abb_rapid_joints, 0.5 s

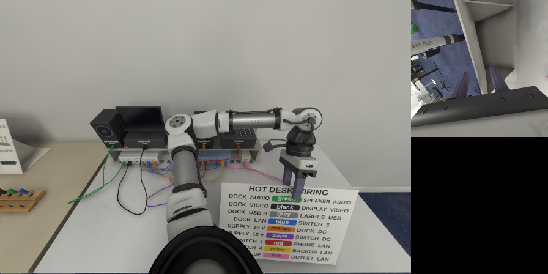R joints -18 93 78 116 -129 -95 -9, 456 -272 251, -51 3 -86, 86 -5 -52, 46. Torso joints 674. Base. Head 0 43. Camera 253 0 671, 73 0 -68, 0 -100 0
MoveAbsJ [-17.8,93.0,78.2,115.9,-128.9,-95.1,-9.5], vmax, fine, tool0;
g_MoveTo 46.0;
Set_torso [673.8];
Set_base [0.0,0.0,0.0];
Set_head [-0.1,43.0];

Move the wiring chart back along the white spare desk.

MoveAbsJ [-18.0,92.2,79.2,117.4,-127.8,-93.9,-10.0], vmax, fine, tool0;
g_MoveTo 0.0;
Set_torso [674.8];
Set_base [-0.1,0.0,0.0];
